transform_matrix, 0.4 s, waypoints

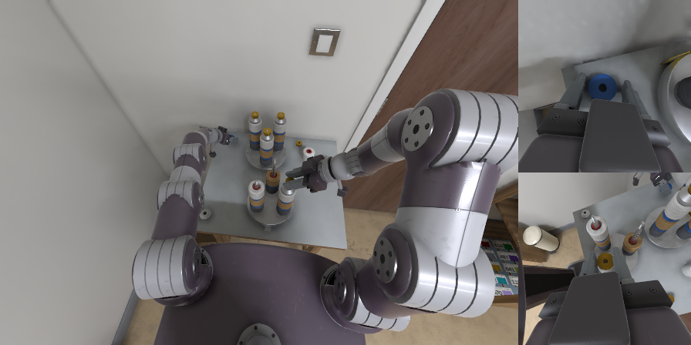R 362 -48 265, 11 70 -71, 99 -16 -1, 31. L 736 245 21, 64 -29 -71, -42 -91 -1, 68. Base. Camera 13 9 837, 54 6 -84, 12 -99 0
right matrix: 0.121 0.987 0.107 0.362 0.697 -0.161 0.699 -0.048 0.707 -0.010 -0.707 0.265; gripper: 0.031
left matrix: 0.638 -0.424 0.643 0.736 -0.309 -0.906 -0.291 0.245 0.706 -0.013 -0.709 0.021; gripper: 0.068
base: 0.000 0.000 0.000

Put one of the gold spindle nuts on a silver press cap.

right matrix: 0.121 0.987 0.107 0.363 0.696 -0.161 0.700 -0.047 0.708 -0.010 -0.706 0.261; gripper: 0.020
left matrix: 0.637 -0.424 0.644 0.736 -0.309 -0.906 -0.291 0.245 0.706 -0.013 -0.708 0.021
